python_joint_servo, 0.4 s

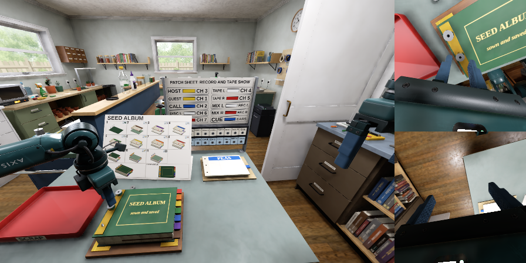R joints -1 118 26 110 -55 102 -149, 330 -366 304, 0 0 -100, 0 100 0, 110. L joints 92 59 -86 113 -87 94 -165, 422 253 116, 1 -1 -100, -63 -78 0, 34. Torso joints 375. Base. Camera 121 -4 475, 90 -4 -43, -4 -100 0
right.servo_j([-0.015, 2.051, 0.461, 1.920, -0.956, 1.773, -2.608])
right.gripper.move(0.110)
left.servo_j([1.610, 1.031, -1.508, 1.966, -1.518, 1.636, -2.886])
left.gripper.move(0.034)
torso.move(0.375)
base.move(0.000, 0.000, 0.000)

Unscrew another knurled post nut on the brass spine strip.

left.servo_j([1.542, 1.034, -1.537, 1.971, -1.583, 1.570, -2.908])
